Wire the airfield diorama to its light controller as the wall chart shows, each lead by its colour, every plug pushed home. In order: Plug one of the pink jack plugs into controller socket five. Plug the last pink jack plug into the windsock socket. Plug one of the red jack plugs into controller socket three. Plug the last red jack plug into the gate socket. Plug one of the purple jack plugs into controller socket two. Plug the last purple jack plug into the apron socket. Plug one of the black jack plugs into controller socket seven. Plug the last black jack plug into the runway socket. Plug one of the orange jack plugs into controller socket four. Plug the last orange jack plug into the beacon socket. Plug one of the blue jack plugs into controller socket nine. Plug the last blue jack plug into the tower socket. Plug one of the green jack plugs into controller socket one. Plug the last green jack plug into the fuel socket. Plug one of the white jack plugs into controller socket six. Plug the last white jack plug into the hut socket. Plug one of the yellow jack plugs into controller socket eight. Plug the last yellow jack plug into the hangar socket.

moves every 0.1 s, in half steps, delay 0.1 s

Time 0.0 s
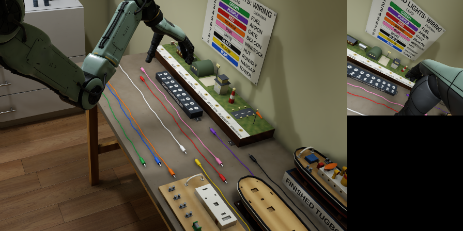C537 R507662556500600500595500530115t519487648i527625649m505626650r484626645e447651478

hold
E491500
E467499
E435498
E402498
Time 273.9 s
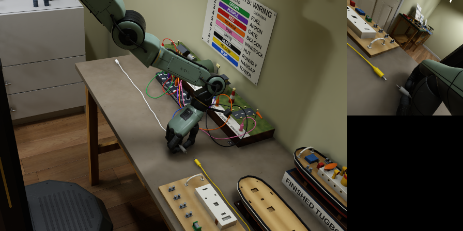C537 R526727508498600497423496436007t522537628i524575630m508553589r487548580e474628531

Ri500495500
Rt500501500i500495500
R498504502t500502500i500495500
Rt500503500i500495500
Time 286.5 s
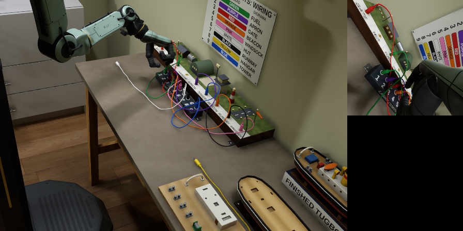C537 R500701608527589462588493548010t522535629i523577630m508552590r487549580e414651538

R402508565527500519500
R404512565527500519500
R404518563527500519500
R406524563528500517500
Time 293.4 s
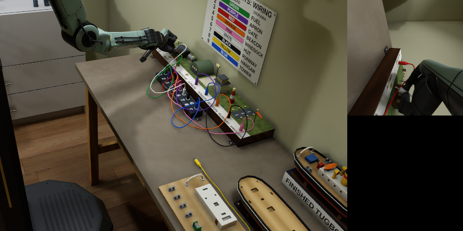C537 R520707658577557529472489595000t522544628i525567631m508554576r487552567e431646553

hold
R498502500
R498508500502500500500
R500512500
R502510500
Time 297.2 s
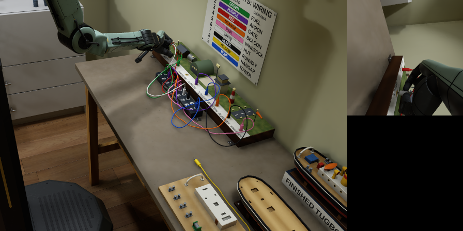C537 R513711656572563529472488595000t519544629i525567632m508554576r487552567e429647551

R505512495496500510500
R503512494496498510500
R499514494496498510500
R501516494
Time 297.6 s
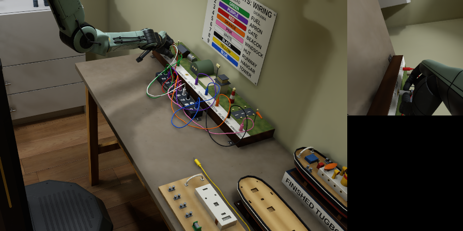C537 R514712656569567529472488595000t520544629i525568632m508554576r487552567e430647552

R503516494
R503518496
R504518499498500502500
R500518498
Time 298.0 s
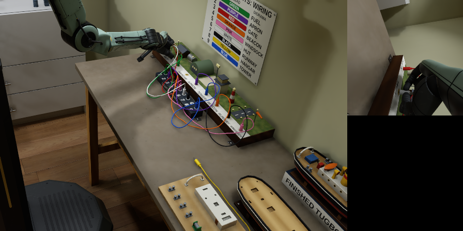C537 R515712656567568529472488595000t520545628i525568632m508554576r487552567e432646553

R498520498
R496522497
R495522495
hold
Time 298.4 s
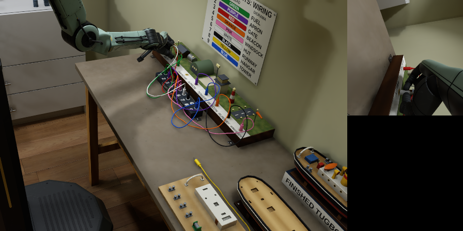C537 R514713656567569528472488595000t519545628i525568632m508554576r487552567e432646553

hold
R497510495t503510495i502488493
R497506495t500501500i500499500
R495500495t500499500i500501500
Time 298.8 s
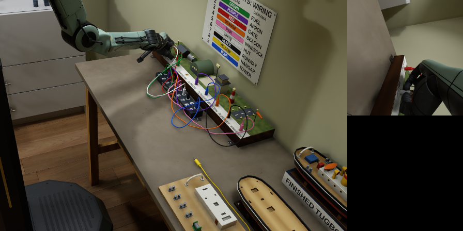C537 R514713656567569528472488595000t519545628i525568632m508554576r487552567e431647553

R491492492
R485478491500500502500t500498500i500500499
R480464488499500504500t500498500i500500499
R477448478496502512500t500495500i499504499m500500501r500499501
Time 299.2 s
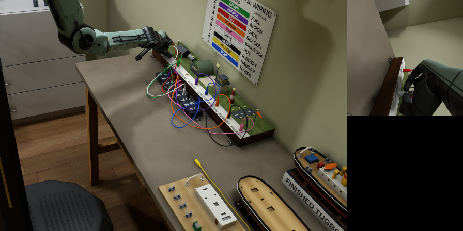C537 R512710654566570528472488595000t519543628i525570632m508554576r487552567e429648550

R482440461494506521500t502492501i499508499m500499506r500498506
R502452429494516525500m500500507r500499507
R516476401492524525500t502496500m500500507r500500508
R525492389494528523500m500500507r500499506
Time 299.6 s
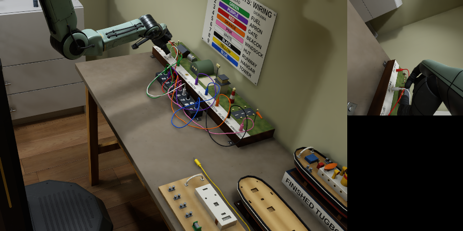C537 R510699639555582518484489598011t521536629i524577631m508553583r487550574e423650542

R529500385495530519500t501500500m500499506r500498505
R530506383495530515500m500499505
R530506383498528514500
R530506383498528514500r500500501
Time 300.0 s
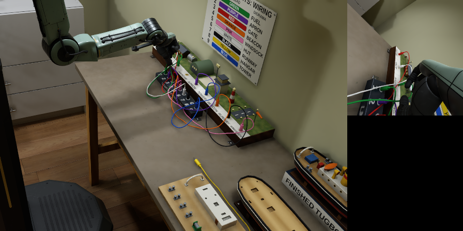C537 R515700616547588507505490599010t522536629i524578631m508552589r487548579e419651536

R532504384498528514500
R532504382500528514500
R532504382500528512500
R530504381500528512500
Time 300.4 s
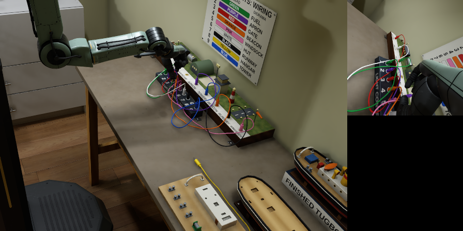C537 R521701589538593499526490596010t522536629i524578631m508552589r487548580e415652531

R530504381500528514500
R530506381500528514500
R532508380502528512500
R532508380502526511500
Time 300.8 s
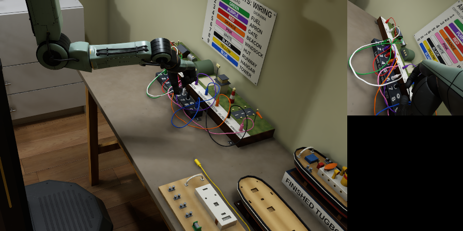C537 R527702563527596494546492588010t522536629i524578631m508552589r487548580e415652530

R530508379502526512500
R530510379504528513500
R532512380504528511500
R532514380504526511500
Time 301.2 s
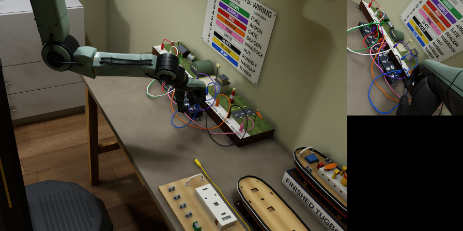C537 R533704536517598494564494577010t522536629i524578631m508552589r487548580e422651527

R530516379506526511500
R530520379507526509500
R530524383505526509500
R526524393505522507500
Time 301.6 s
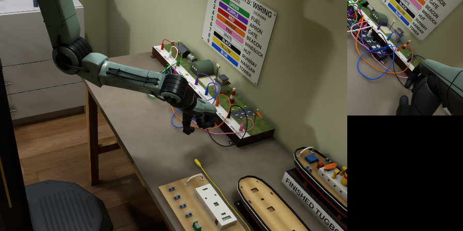C537 R539709507507600498579496561010t522536629i524578631m508552589r487548580e435648518

R523524409505518505500
R518522428503516505500
R513518443501512504500
R508514463502508502500
